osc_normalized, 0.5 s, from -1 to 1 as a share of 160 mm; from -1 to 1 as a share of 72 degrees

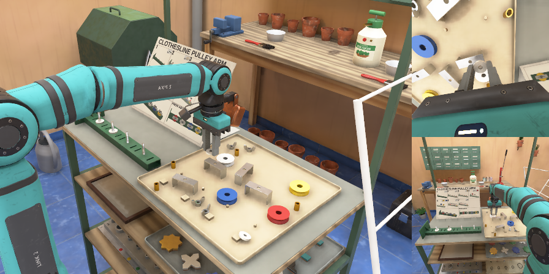R 589 74 76, 1 -1 -100, -7 100 -1, 28. Camera -21 -685 667, 53 69 -49, 80 -61 2

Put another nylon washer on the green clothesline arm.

[-0.361, 0.628, 0.066, 0.000, 0.005, 0.001, 0.66]
